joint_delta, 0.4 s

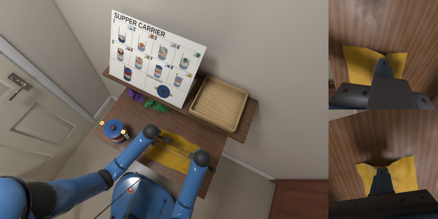R joints -6 5 108 -1 -108 -84, 475 -174 68, 10 0 -100, -100 0 -10, 2. L joints -19 8 105 -1 -107 109, 474 88 68, 10 -1 -100, 100 1 10, 2. Torso joints 692. Base. Camera 293 -51 1037, 36 17 -92, 47 -88 2

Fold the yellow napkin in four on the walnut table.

R499455615480527522501 L478477590469528480501 B500500500
